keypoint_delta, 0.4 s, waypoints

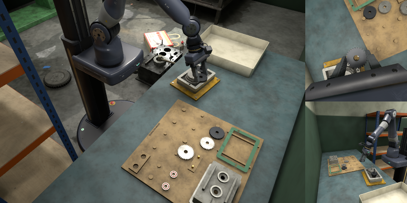R 219 648 761, 28 92 -28, -70 0 -72, 53. Base. Camera 811, 0 73 68, 100 0 0

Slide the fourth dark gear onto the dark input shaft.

R535491643493501494505501508 B500500500
